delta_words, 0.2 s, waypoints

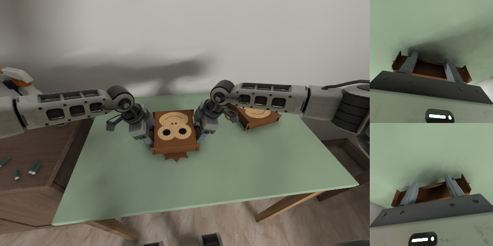R 51 462 376, -30 95 5, 5 7 -100, 66. L -129 460 358, 25 96 12, -13 -9 99, 66. Base. Head -7 47. Camera 488, 0 73 68, 100 0 0

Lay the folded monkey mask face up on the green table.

R left 2 down 8 tipnear 2 close 8 L right 1 down 8 away 1 tipnear 2 tipright 1 close 8 B500500500
